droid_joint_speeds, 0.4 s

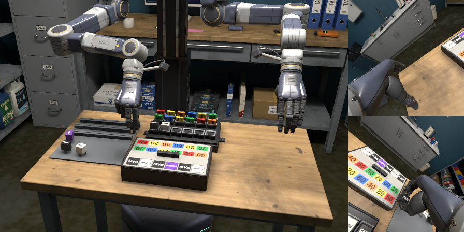R joints 17 77 -90 88 41 -77 73, 545 2 1007, 1 0 -100, 100 5 1, 19, tips 15 27 124, 23 61 125, 6 60 125, -10 41 57, -21 40 53. L joints 76 90 -91 79 88 -52 5, 548 455 1071, 0 -1 -100, -100 -1 0, 96, tips 15 12 123, 21 -106 124, 4 -106 125, -13 -107 122, -28 -104 102. Torso joints 663. Base. Camera 1526 317 1566, -87 -16 -46, -19 98 0

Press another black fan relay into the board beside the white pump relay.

[-0.57, -0.02, 0.01, 0.06, -0.11, -0.43, 0.54, 0.96, 0.000, 0.000, 0.000, 0.000, 0.000, 0.000, 0.000, 0.000, 0.000, -0.002, 0.004, -0.003, -0.001, 0.002, -0.005, 0.00, 0.00, 0.00, 0.00, 0.00, 0.00, 0.00, 0.00, 0.000, 0.000, 0.000, 0.000, 0.000, 0.000, 0.000, 0.000, 0.000, 0.000, 0.000, 0.000, 0.000, 0.000, 0.000, 0.000, 0.000, 0.000, 0.000]
